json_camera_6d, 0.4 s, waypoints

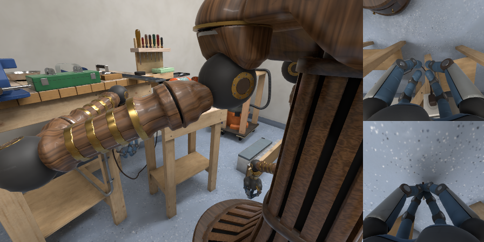R 527 572 1290, 1 92 38, -70 -27 66, 0, tips 0 -9 179, 11 -1 180, 0 10 180, -11 1 180. L -262 151 814, 1 92 39, -16 38 -91, 20, tips 0 20 179, 20 0 179, 0 -20 179, -19 0 179. Base. Camera 1123, -1 -92 -39
{"right": {"position": [0.527, 0.572, 1.290], "rotation": [-0.711, 0.275, -0.648, -0.703, -0.268, 0.658], "gripper": 0.000, "thumb": [0.000, -0.009, 0.179], "index": [0.011, -0.001, 0.180], "middle": [0.000, 0.010, 0.180], "ring": [-0.011, 0.001, 0.180]}, "left": {"position": [-0.262, 0.151, 0.814], "rotation": [0.987, 0.054, -0.153, -0.162, 0.382, -0.910], "gripper": 0.020, "thumb": [0.000, 0.020, 0.179], "index": [0.020, 0.000, 0.179], "middle": [0.000, -0.020, 0.179], "ring": [-0.019, 0.000, 0.179]}, "base": [0.000, 0.000, 0.000]}

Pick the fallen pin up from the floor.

{"right": {"position": [0.526, 0.481, 1.252], "rotation": [-0.711, 0.275, -0.648, -0.703, -0.268, 0.658], "gripper": 0.000, "thumb": [0.000, -0.004, 0.176], "index": [0.002, 0.000, 0.175], "middle": [0.000, 0.001, 0.176], "ring": [-0.001, 0.000, 0.175]}, "left": {"position": [-0.263, 0.059, 0.776], "rotation": [0.987, 0.054, -0.153, -0.162, 0.383, -0.909], "gripper": 0.021, "thumb": [0.000, 0.019, 0.179], "index": [0.019, 0.000, 0.179], "middle": [0.000, -0.020, 0.179], "ring": [-0.019, 0.000, 0.179]}, "base": [0.000, 0.000, 0.000]}
